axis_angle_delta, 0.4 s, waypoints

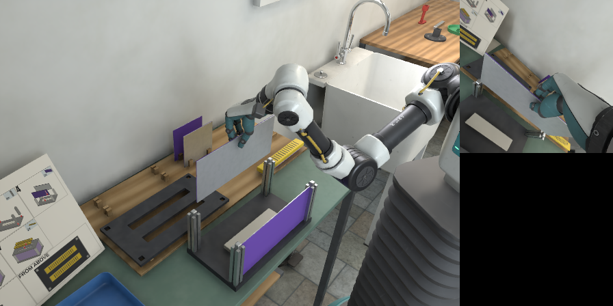R 568 -240 1156, 3 -3 -100, 62 -78 4, 0, tips 15 39 125, 21 54 125, 5 53 124, -13 49 122, -28 50 109. Base. Camera 874 541 1742, -27 -75 -60, -95 32 4

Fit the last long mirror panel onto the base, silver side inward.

position: 0.4 0.0 -1.6; rotation: 0.72 0.22 -0.65 0.8; gripper: 0.0; thumb: -0.1 1.3 -0.5; index: -0.1 -0.9 -0.4; middle: -0.1 -0.1 -0.1; ring: 0.1 -0.3 -0.2; little: 0.0 0.0 0.0
base: 0.0 0.0 0.0
